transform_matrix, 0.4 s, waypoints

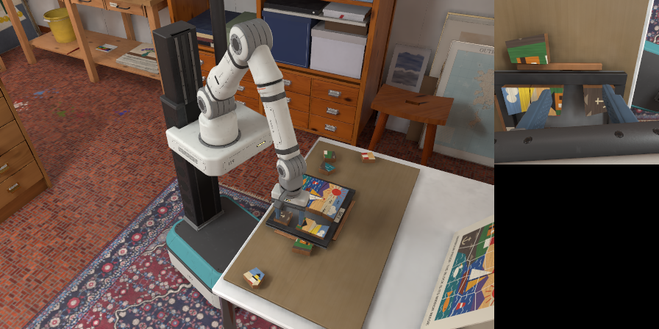R 499 -79 81, -1 1 -100, -92 -39 0, 67. Base. Camera 1089 -761 1078, -58 50 -65, 68 73 -4
matrix: 0.388 -0.922 -0.007 0.499 -0.922 -0.388 0.006 -0.079 -0.009 0.004 -1.000 0.081; gripper: 0.067
base: 0.000 0.000 0.000

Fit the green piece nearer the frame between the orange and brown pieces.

matrix: 0.379 -0.925 0.000 0.582 -0.925 -0.379 0.002 -0.106 -0.002 -0.001 -1.000 0.069
